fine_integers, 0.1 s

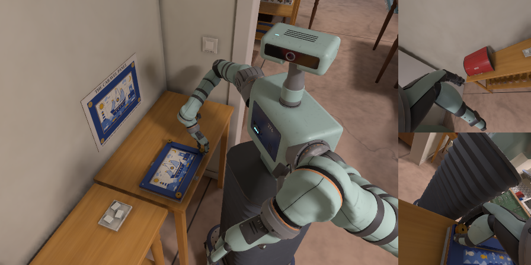R 194 -301 45, 0 0 -100, -42 91 0, 19, tips 12 21 104, 18 52 106, 4 54 106. L 376 414 576, 0 0 -100, -100 0 0, 81, tips 13 10 103, 18 -89 104, 3 -90 105. Base. Camera 511 601 1092, -23 -68 -70, -95 31 0
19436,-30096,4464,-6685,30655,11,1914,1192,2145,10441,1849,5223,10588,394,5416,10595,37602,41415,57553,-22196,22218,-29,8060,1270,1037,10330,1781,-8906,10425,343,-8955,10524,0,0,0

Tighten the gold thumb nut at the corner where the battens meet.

19517,-30081,4452,-6785,30623,0,2183,1192,1945,10441,1843,5265,10560,394,5616,10595,37667,41419,57530,-22201,22222,-21,8060,1270,1037,10330,1781,-8906,10425,343,-8955,10524,19,10,3
